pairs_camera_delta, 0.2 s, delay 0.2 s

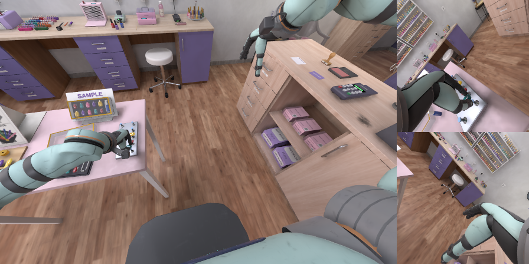R 156 -205 399, -4 57 82, -23 -80 55, 81, tips 13 -10 103, 18 89 104, 3 90 105. L -273 54 520, -4 57 82, 4 82 -57, 3, tips 13 -27 104, 13 -49 105, 5 -37 58. Base. Camera 528, 4 -57 -82

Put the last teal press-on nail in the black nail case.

R: position x=+0 y=+0 z=+0 | L: position x=-11 y=-2 z=-8 rotation rx=-0.2 ry=+2.4 rz=+2.6 grip=-3 thumb thumb_x=+0 thumb_y=-4 thumb_z=-1 index index_x=+1 index_y=+4 index_z=-1 middle middle_x=+0 middle_y=+0 middle_z=+0 | base forward=+0 left=+0 turn_left=+0.0
